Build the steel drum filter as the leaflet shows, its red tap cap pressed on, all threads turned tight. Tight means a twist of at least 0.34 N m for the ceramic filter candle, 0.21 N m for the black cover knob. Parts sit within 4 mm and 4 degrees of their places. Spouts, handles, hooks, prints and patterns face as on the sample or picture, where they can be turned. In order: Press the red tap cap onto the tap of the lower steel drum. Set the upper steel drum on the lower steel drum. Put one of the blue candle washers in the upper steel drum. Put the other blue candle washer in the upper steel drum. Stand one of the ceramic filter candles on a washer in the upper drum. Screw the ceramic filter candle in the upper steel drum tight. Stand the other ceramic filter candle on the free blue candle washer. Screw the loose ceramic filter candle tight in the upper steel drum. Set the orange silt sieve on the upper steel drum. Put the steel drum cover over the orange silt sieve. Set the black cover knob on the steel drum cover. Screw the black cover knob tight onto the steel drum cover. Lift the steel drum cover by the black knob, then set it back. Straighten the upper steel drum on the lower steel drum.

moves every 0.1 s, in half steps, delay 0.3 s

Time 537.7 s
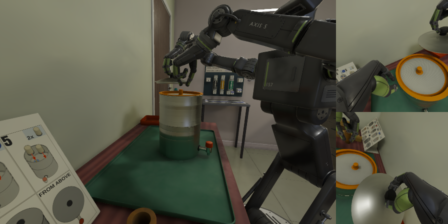C514 R503494458500600501415500447029t515524624i523566625m507569625r490543556l478541551e571467529 L513506386503594535598504482001t515465625i516442626m507457574r490460566l478461559e587487317

R520498423500492500500e471480459 L502578514520486495500
R520498421500492500500e471478455 L502574516516486496500
R518500426498492502500 L502562518510492498500
R516502432498492502500 L502550518504496500500
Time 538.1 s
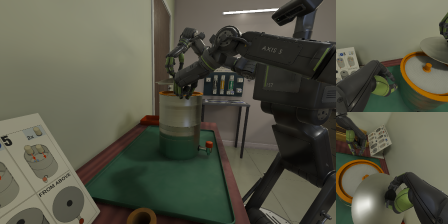C514 R507494441500600501419500441028t515524624i523566624m506569625r490543556l478541551e565462521 L513519382501585552600501495000t515464625i516442626m507457574r490460566l478461559e594499310

R516502436500492500500 L502536516
R516504440500494500500 L504526512
R513504452500496500500 L504514506
R511502468500496500500
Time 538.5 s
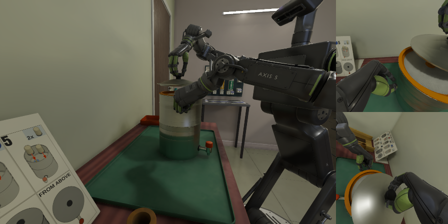C514 R510495425499600501423499436028t515524624i523566624m506569625r490543556l478541551e559459512 L513532386500582557600500501000t515464625i516442626m507457574r490460566l478461559e596508311

R508498484
hold
hold
hold
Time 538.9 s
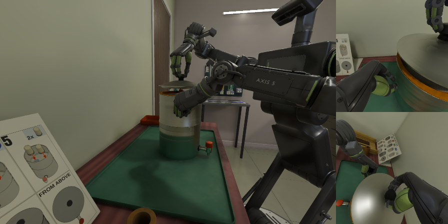C514 R512496416499600501425500433028t515524624i523566624m506569625r490543556l478541551e555457505 L513535387500582557600500501000t515464625i516442626m507457574r490460566l478461559e596510312

hold
R502504502
R502512502
R504520502e500502502
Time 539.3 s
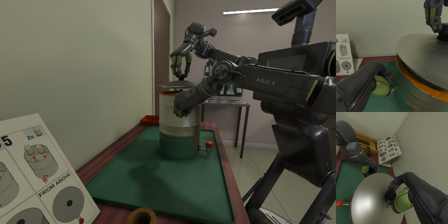C514 R512496416499600501425500433028t515524624i523566624m506569625r490543556l478541551e555457504 L513535388500582557600500501000t515464625i516442626m507457574r490460566l478461559e596510312

R504524502
R502522502
R502520500
R504514500 L502498500
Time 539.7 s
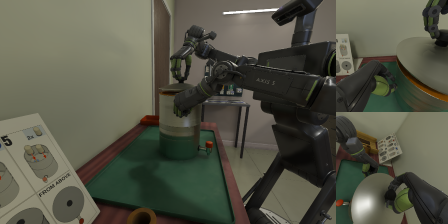C514 R512500416499600501425500433028t515524624i523566624m506569625r490543556l478541551e555458505 L513535387500582557600500501000t515464625i516442626m507457574r490460566l478461559e596510312

R504508500t502521494i499492498m500488495
R502502500t500507499i500497500m500496499
Rt500499500i500501500m500501500
Rt500497500i500503500m500503500
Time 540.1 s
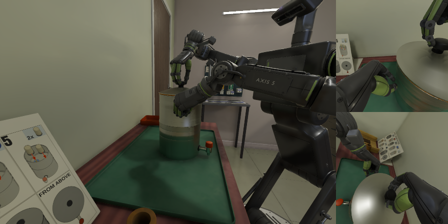C514 R512504416499600501425500433028t515524624i523566624m506569625r490543556l478541551e555459506 L513535387500582557600500501000t515464625i516442626m507457574r490460566l478461559e596510312

Rt500495500i500505500m500505500
Rt500492500i500510500m500509500r500498503l500500503
Rt500494500m500505501r500497504l500499503
Rt500498499i500505500r500499505l501498506
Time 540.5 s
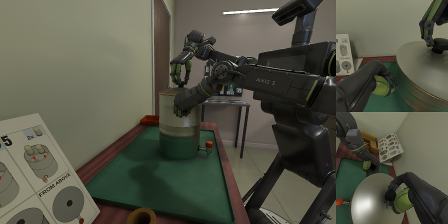C514 R512504416499600501425500433033t515521624i524568625m507571625r490543556l478541551e555460506 L513535387500582557600500501000t515464625i516442626m507457574r490460566l478461559e596510312

Rt500501500r500499503l500499504
Rt500501500l500500503
Rr500500502l500500502
R504496498r500500502
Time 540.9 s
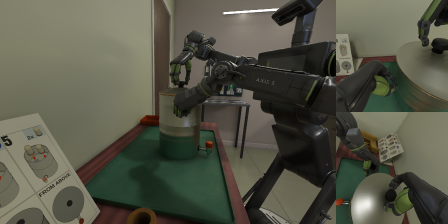C514 R512505416499600501425500433046t515516624i524577625m507577626r490541561l479540556e555460506 L513535388500582557600500501000t515464625i516442626m507457574r490460566l478461559e596510312

R504494498r500500502
R504482500r500500502l501500501
R502468504500502500500r500500502
R502462516496506498500r500500502
R501466534490512498500t500506500i500495500m500493499l500499501
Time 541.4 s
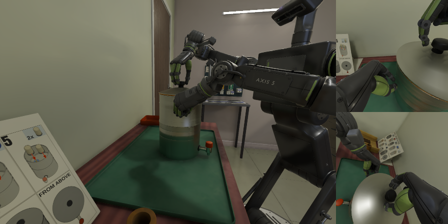C514 R512504416499600501425500433046t515516624i524577625m507577626r490540563l478540558e555460505 L513535388500582557600500501000t515464625i516442626m507457574r490460566l478461559e596510312

R499482558484522496500t500512500i500489500m500487499
R500500576482528494500t500512500i500489501m500487500
R500508584480530495500t500511500i500489500m500488500e544532571
R500510584478532495500t500510500i500489500m500495500e550534571
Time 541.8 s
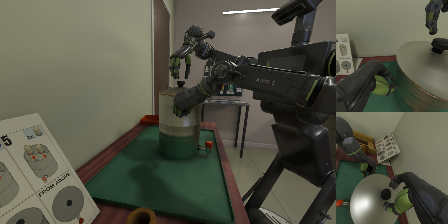C514 R512497420500600497422498437044t515517624i524576625m507576626r490540566l479539559e557459509 L513535387500582557600500501000t515464625i516442626m507457574r490460566l478461559e596510312

R500508582480532495500t500503500i500494500m500494500
R498510580480530495500t500504500i500496500
R500516574480530493500t500502499m500498499
R502522564480532493500t501512496i499494498m499495497r500500498l500501498
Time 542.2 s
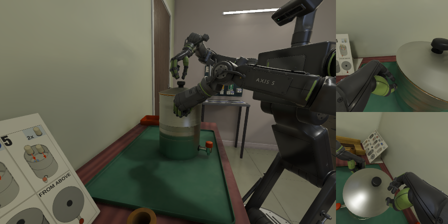C514 R511499437501598481410493457015t515531624i524562625m507561625r490540566l479539560e567466525 L513535388500582557600500501000t515464625i516442626m507457574r490460566l478461559e596510312

R503538540480532495500t500503499i499498499m500498499r499500500l500500499
R504556518480530495500t500508498i499495499m500495499r500500498l501500498
R504570500478530495500t501512496i499494498m500494498r500500497l501500497
R506574490480532495500t501513495i499493498m499493497
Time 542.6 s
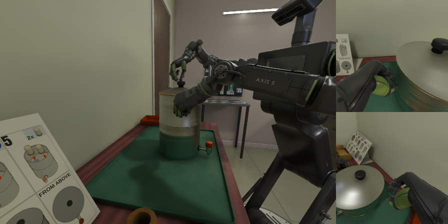C514 R511502453500594466402493480005t516537623i524557625m506557624r490540565l478539559e578475536 L513535388500582557600500501000t515464625i516442626m507457574r490460566l478461559e596510312

R506574486480530495500t499493503i501504501m500505502r500500502l500500502
R506570484482528496500t499492503r500500502l500500502
R506562482488520496500r500500502
R505552478492510498500r500500502l500500501e478498485
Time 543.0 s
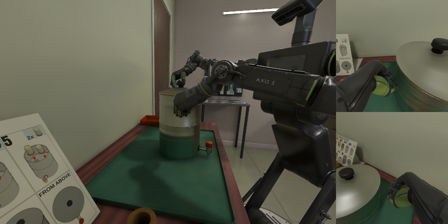C514 R511517454494588452400495504000t516544621i523553624m506552623r490540562l479539556e582481539 L513535388500582557600500501000t515464625i516442626m507457574r490460566l478461559e596510312

R503540480e478498487 L502498500502500500500
R504528482
R504516490
L504498498
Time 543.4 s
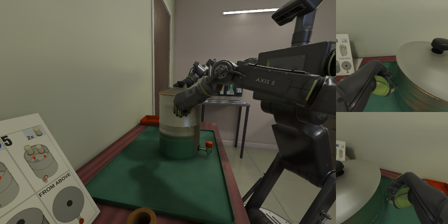C514 R511531450488583445402499519005t515537624i524557625m506557625r490540565l479539558e580483538 L513535388500582557600500501000t515464625i516442626m507457574r490460566l478461559e596510312

hold
hold
R502496492 L502498504
R502496486 L502498506
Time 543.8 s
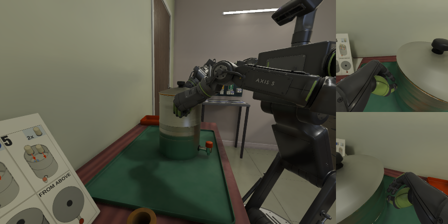C514 R511535447488582444402499519005t515537624i524557625m506557625r490540566l478539559e577484537 L513535388500582558600500501000t515464625i516442626m507457574r490460566l478461559e596510312

R502498486 L502498508
R502498490 L502496506
R502498492500498500500 L506496506500498500500
R500498490500494500500 L510496506500496500500
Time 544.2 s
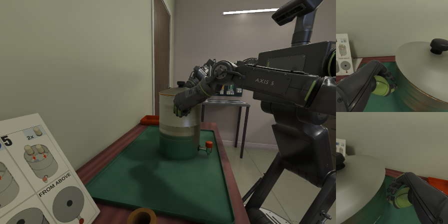C514 R511535446488582444402499519005t515537624i524557625m506557625r490540566l478539559e576483536 L513535389500582558600500501000t515464625i516442626m507457574r490460566l478461559e595510313

R496498490500490500500 L514498506500492500500i500500499
R494498492500486500500i501502501 L516498508502490500500t500500499i500501499
R492496492500486500500 L518498508502488500500
R490496492500486500500i501504502 L520498507502488500500i500503499e504500496
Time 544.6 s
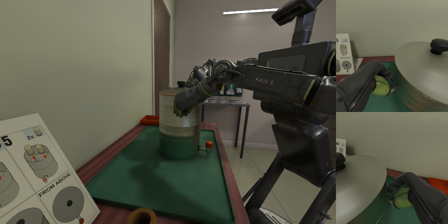C514 R511535446489583445402499518005t515537624i523556625m506557625r490540566l478539559e575483535 L513535389499582557600499503000t515464625i516442626m507457574r490460566l478461559e595510313

R492496492500486502500 L518498508502490502500t501501500
R494496492500488502500i501504501 L516496508502492502500t501498499i501505498
R498496492498490500500 L514496508500494500500t502492498i502510497m500500498r500500498l501500498
R500496492 L510496508500496500500t502486496i503515495m500500497r500500497
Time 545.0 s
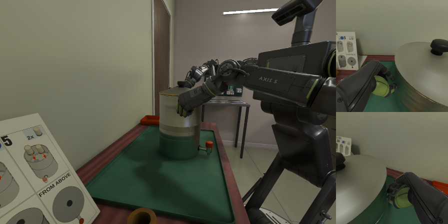C514 R508535445494583444400500510005t515537624i523555625m506557625r490540566l478539559e575483535 L516535389493582557599499513000t514463624i515440626m507457574r490460566l478461559e597510311

Ri501502501 Lt503482493i504519492m500500497l501500497
R504496494500498502500 Lt502487495i503515494m500500497r500500497
Ri502501501 Lt500507502i499495502m499500503r500500502l500500502
L504494510i496493502r500500502l500500502
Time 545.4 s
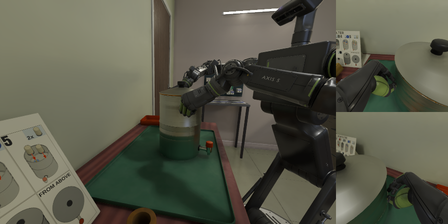C514 R507535445498583444400499503006t515537624i523558625m506557625r490540566l478539559e575483535 L517535389489582556598500519000t515458622i517446624m507456573r490460564l479461558e597511311

L504496508i497493502
R504496490498496500500i501499499 L504498504502500500500i497492502m500500501r500500501l500500501
R500496490500494500500 L504500502502498500500i497493502r500500501
R498496490500492500500 L506500502502496500500i497494502
